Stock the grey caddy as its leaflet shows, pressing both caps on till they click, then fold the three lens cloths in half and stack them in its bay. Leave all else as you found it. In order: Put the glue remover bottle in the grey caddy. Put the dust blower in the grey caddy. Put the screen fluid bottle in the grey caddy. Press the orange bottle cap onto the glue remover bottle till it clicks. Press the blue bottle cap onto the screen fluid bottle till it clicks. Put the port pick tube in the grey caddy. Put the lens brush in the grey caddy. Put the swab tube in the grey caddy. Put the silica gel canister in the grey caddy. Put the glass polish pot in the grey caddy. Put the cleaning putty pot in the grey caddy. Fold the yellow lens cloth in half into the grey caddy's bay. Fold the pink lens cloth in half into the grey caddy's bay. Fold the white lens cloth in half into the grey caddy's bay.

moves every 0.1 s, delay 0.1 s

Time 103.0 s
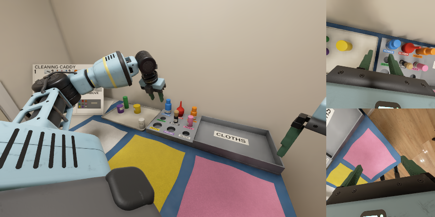C531 R569558282500600499557500418110e584515207 L488577400517592535590500456044e413544345 E555530

L464500523496499502500
L464500522496499502500
L463500523497500502500
L463500523497500502500
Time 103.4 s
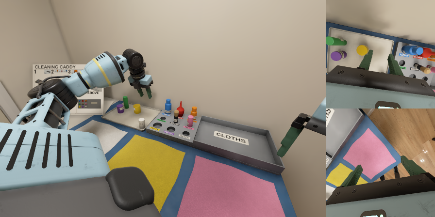C531 R569558282500600499557500418110e584515207 L472577409515594530590500456044e410547344 E555530

L463500523497499502500
L464499523497499502500
L464499523497500502500
L464500523496500503500
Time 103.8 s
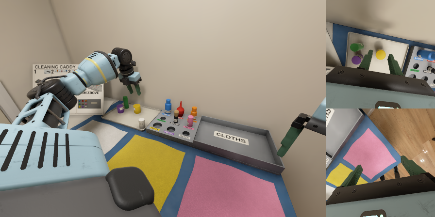C531 R569558282500600499557500418110e584515207 L455578419512596524590499457044e410547344 E555530

L465502522496500503500
L469503520497500502500e516491506
L481507512e509499504
L493512504e500502500
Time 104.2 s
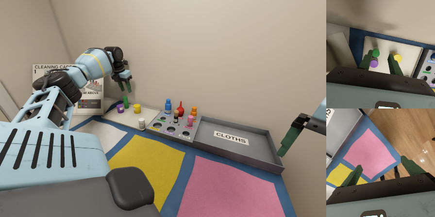C531 R569558282500600499557500418110e584515207 L440578429510598519590499456044e416541346 E555530

L499507501e498501499
Le500501501
hold
L500501500
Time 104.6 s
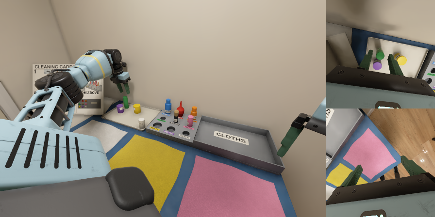C531 R569558282500600499557500418110e584515207 L438581430509598519590500456044e416542346 E555530

hold
hold
hold
L500503499
L500508498500499500500
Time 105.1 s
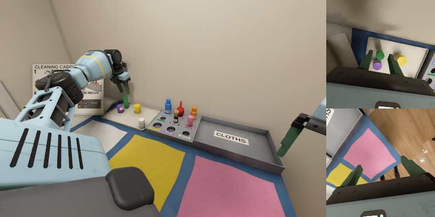C531 R569558282500600499557500418110e584515207 L438581430509598519590500456044e416542346 E555530

L500515498
L500520497
L500522498
L500521500
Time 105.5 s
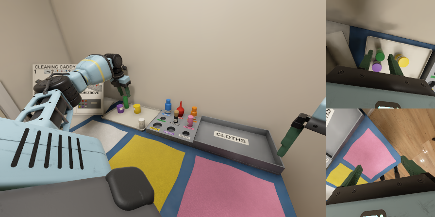C531 R569558282500600499557500418110e584515207 L438587429509598519590500457044e413545345 E555530

L500516500
L500510500
hold
L500501500
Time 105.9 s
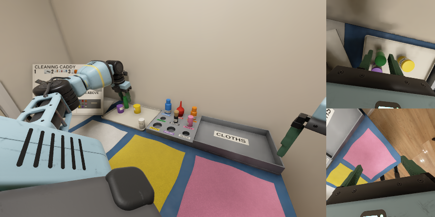C531 R569558282500600499557500418110e584515207 L438594429509598519590500457044e412547345 E555530

hold
hold
L500500500500500500496
hold
L500500500500500500496
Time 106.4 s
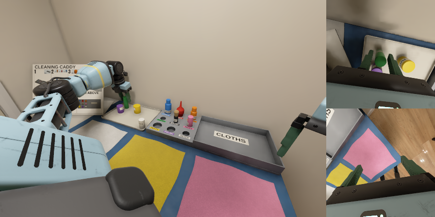C531 R569558282500600499557500418110e584515207 L438594429509598519590500457040e412547345 E555530

hold
L500500500500500500496
hold
L500500500500500500496
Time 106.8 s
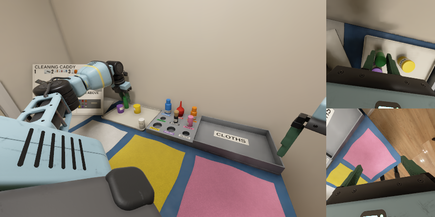C531 R569558282500600499557500418110e584515207 L438594429509598519590500457032e412547345 E555530

hold
L500500500500500500496
hold
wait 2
L500494500
